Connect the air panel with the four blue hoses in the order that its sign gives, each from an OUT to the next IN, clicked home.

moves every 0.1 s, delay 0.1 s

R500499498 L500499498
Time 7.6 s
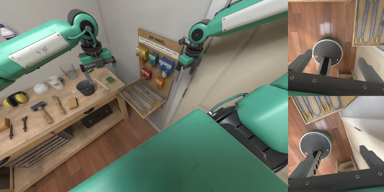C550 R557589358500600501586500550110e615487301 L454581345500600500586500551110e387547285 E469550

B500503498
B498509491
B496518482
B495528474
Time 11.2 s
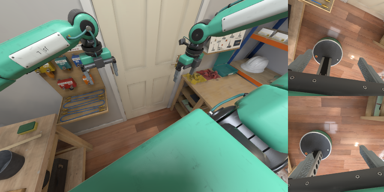C550 R557589358500600500586500550110e615487302 L454581345500600500586500551110e387547281 E469550

B523513443
R500499499 B518510453
B514508463
B509505477
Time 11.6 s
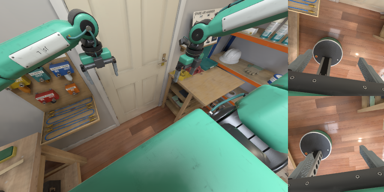C550 R557589358500600500586500550110e615487301 L455581345500600500586500551110e387547283 E469550

B504503490
hold
hold
hold
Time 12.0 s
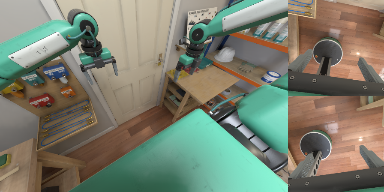C550 R557589358500600501586500550110e615487300 L454581345500600500586500551110e387547285 E469550

hold
hold
R499502498e499504503 L499502498e501504501
R500508497e499510503 L499509497e501510501
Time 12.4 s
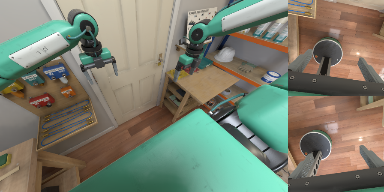C550 R557589358500600501586500550110e615487301 L454581345500600500586500551110e387547285 E469550

R500516498e499517504 L500517498e501517501
R500523499e499522506 L500523498e501523501
R500525499e499523506 L500525499e500524501
R500522498e499521504 L499521499e500522500
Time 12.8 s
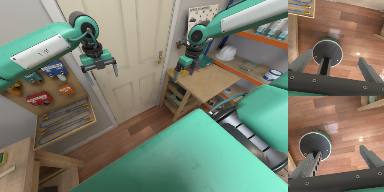C550 R557591358500600501586500550110e615487302 L454583345500600500586500551110e387546285 E469550

R499518498e499520502 L499518498e501520501
R499517497e499521502 L500518497e501520501
R500519498e499521502 L500519497e501521501
R500519499e499521503 L500519498e501521501
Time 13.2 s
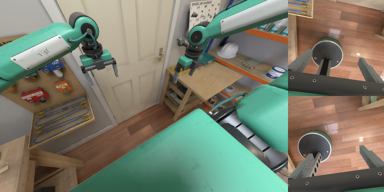C550 R557591358500600501586500550110e615487302 L454583345500600500586500551110e387546285 E469550

R500517499e499521502 L500517499e501520501
R500511498e500518499 L499512499e502516501
Re499509499
hold
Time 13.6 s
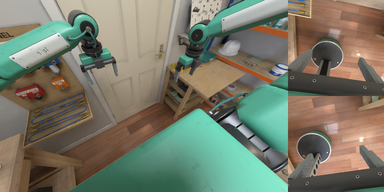C550 R557589358500600500586500550110e615487301 L454582345500600500586500551110e387546285 E469550

hold
hold
L500500499
E504499
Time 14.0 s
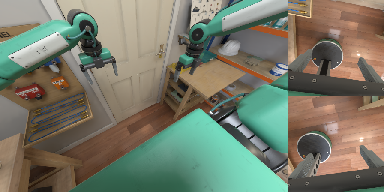C550 R557589358500600501586500550110e615487301 L454581345500600500586500551110e387547285 E469550

E521493
E551483
E585472
E614462
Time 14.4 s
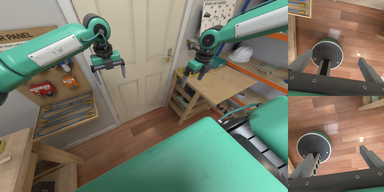C548 R572590350500600501592500540110e622488286 L468582349500600500592500540110e394547298 E476548

E633456
E638455
R499499499 E628458
E604466
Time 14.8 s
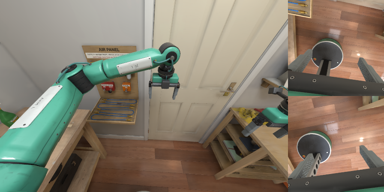C537 R623593294500600500599500485110e632491213 L534585348500600500599500486110e444551344 E508537

E570477
hold
hold
hold
